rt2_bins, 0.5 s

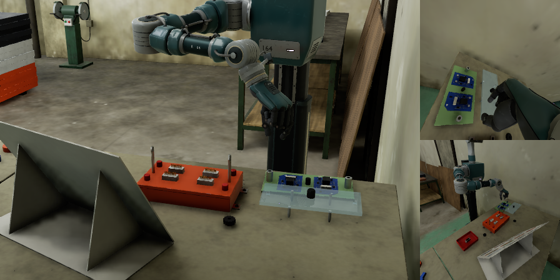R 442 137 163, 2 -2 -100, 17 99 -1, 15, tips 15 26 125, 15 68 125, 6 44 74, -10 40 66, -21 39 59. Base. Camera 1604 543 624, -83 -43 -37, -46 89 0

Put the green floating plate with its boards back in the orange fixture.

0 91 183 100 129 129 208 215 128 128 128 128 128 128 128 128 128 128 128 128 128 128 128 128 128 128
